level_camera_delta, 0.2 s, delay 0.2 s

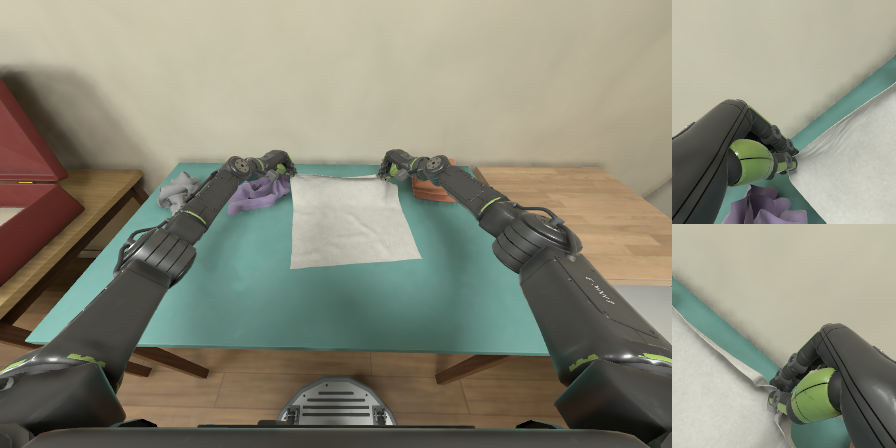R 161 467 659, -35 86 38, -34 -49 80, 0, tips 14 34 125, 20 48 125, 5 49 127, -12 47 121, -28 49 109. L -157 469 660, 34 86 38, -33 49 -81, 0, tips 16 -47 125, 23 -55 127, 4 -46 125, -13 -47 121, -27 -49 109. Base. Head 0 48. Camera 1369, 0 75 67, 100 0 0

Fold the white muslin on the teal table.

R500501501t503521492i500489496m500492496r500500500l500500500 L500501501500500500500t501481492i498514495m500504498l500500500 B499500500 E501500
